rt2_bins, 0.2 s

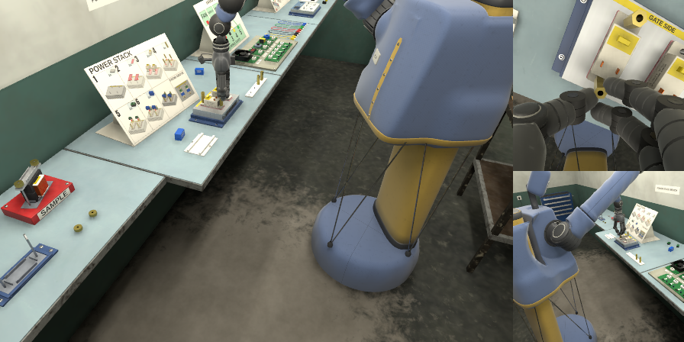R 729 -95 927, -1 0 -100, -6 -100 0, 0, tips 0 -12 176, 15 14 178, -15 2 175. Base. Camera 751 1184 1579, -10 -77 -63, -99 11 3

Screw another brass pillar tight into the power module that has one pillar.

0 129 130 128 128 128 52 255 128 129 127 128 127 127 128 126 127 128 128 128
